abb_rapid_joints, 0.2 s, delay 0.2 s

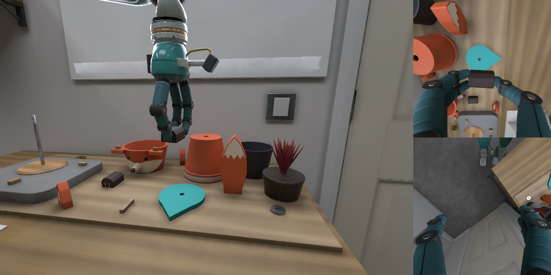R joints 127 58 -73 85 -58 111 152, 418 -135 407, 0 0 -100, 0 100 0, 126, tips 0 -75 146, 12 74 147, -12 74 147. L joints 96 98 -83 119 -77 83 -108, 377 367 158, 2 2 -100, -86 -52 -3, 37, tips 0 27 144, 12 -28 146, -12 -28 146. Torso joints 479. Base. Head 46 13. Camera 173 67 225, 68 70 -22, 72 -70 0
T_ROB_R: MoveAbsJ [127.2,57.7,-73.4,84.5,-58.2,110.6,151.9], vmax, fine, tool0;
T_ROB_R: g_MoveTo 126.1;
T_ROB_R: Set_thumb [0.0,-74.9,145.6];
T_ROB_R: Set_index [11.5,73.6,146.7];
T_ROB_R: Set_middle [-11.5,73.6,146.7];
T_ROB_L: MoveAbsJ [95.9,97.9,-83.0,118.8,-77.2,82.7,-108.2], vmax, fine, tool0;
T_ROB_L: g_MoveTo 37.4;
T_ROB_L: Set_thumb [0.0,26.6,144.4];
T_ROB_L: Set_index [11.5,-28.0,146.0];
T_ROB_L: Set_middle [-11.5,-27.8,146.2];
Set_torso [478.8];
Set_base [0.0,0.0,0.0];
Set_head [45.9,13.0];

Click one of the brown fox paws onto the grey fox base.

T_ROB_L: MoveAbsJ [91.4,109.9,-83.9,122.7,-77.5,80.6,-84.5], vmax, fine, tool0;
T_ROB_L: g_MoveTo 22.5;
T_ROB_L: Set_thumb [0.0,-5.2,130.5];
T_ROB_L: Set_index [11.5,-1.2,137.1];
T_ROB_L: Set_middle [-11.5,-1.0,137.2];
Set_base [0.1,0.0,0.0];
Set_head [45.7,13.0];
